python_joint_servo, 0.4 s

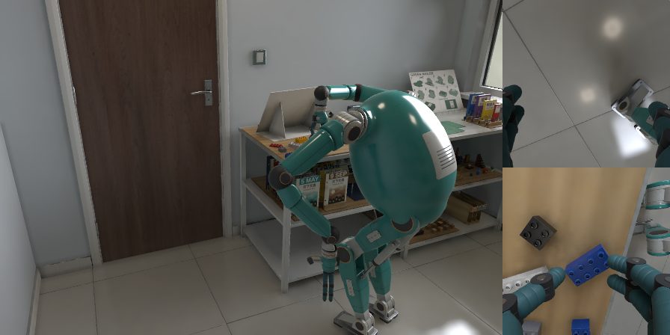R joints 109 46 -64 116 91 -97 -79, 412 -34 855, 0 0 -100, -99 13 0, 43, tips 0 -31 146, 12 30 147, -12 30 147. L joints 40 69 -123 108 -30 -45 -92, -8 395 435, 0 -1 -100, 67 -75 1, 126, tips 0 75 145, 12 -74 147, -12 -74 147. Torso joints 361. Base. Camera -774 1496 1480, 69 -62 -38, -67 -74 0
right.servo_j([1.897, 0.802, -1.125, 2.025, 1.592, -1.701, -1.378])
right.gripper.move(0.043)
right.move_thumb(0.000, -0.031, 0.146)
right.move_index(0.012, 0.030, 0.147)
right.move_middle(-0.012, 0.030, 0.147)
left.servo_j([0.692, 1.211, -2.144, 1.880, -0.530, -0.790, -1.608])
left.gripper.move(0.126)
left.move_thumb(0.000, 0.075, 0.145)
left.move_index(0.012, -0.074, 0.147)
left.move_middle(-0.012, -0.074, 0.147)
torso.move(0.361)
base.move(0.000, 0.000, 0.000)

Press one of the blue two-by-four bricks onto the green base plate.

right.servo_j([1.915, 0.783, -1.116, 2.008, 1.608, -1.714, -0.937])
right.gripper.move(0.046)
right.move_thumb(0.000, -0.032, 0.145)
right.move_index(0.012, 0.031, 0.147)
right.move_middle(-0.012, 0.031, 0.147)
